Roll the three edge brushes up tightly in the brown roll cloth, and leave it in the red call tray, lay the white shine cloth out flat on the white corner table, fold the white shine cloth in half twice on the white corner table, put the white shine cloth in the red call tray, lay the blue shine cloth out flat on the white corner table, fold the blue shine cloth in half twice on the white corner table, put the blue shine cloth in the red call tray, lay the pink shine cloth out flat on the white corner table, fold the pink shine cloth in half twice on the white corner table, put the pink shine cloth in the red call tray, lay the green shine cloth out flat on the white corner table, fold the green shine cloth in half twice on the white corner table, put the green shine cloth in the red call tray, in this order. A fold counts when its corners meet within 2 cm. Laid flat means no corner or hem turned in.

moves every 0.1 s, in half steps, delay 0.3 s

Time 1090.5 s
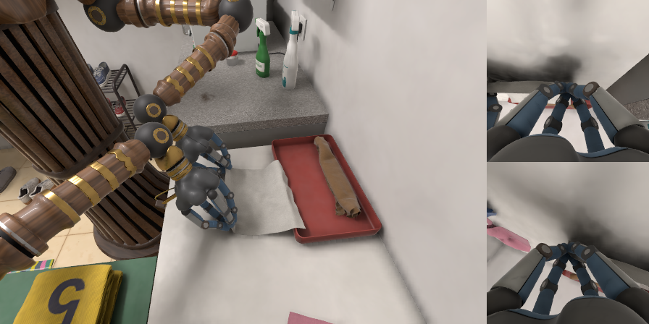C547 R485637320553579468558494581005t500490680i510500682m498515680r492502680e390567257 L480636371559580500439545565000t500506678i509496680m494491683r486502681e493548453

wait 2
R494500500 L492500503
R488500501 L486502503
R482502501e494496496 L482502501
R478502500500500502500 L480504502
R476502500 L476504502
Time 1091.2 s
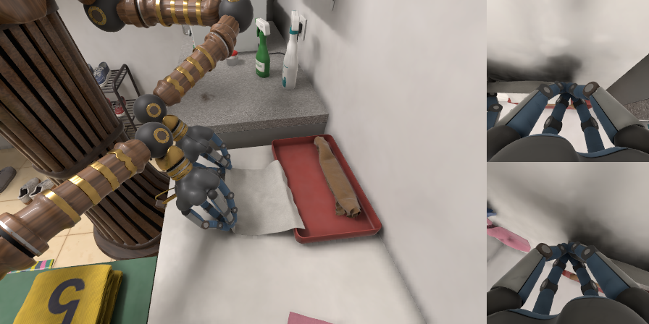C547 R485637320552579468558494581005t500490680i510500682m498515680r492502680e389567257 L479637371559581500439545565000t500506678i509496680m494491683r486502681e492548452

R476504500 L476504502
R476504500500502500500 L478504502
R478502500 L478504502
R482500499 L480502502e497500486
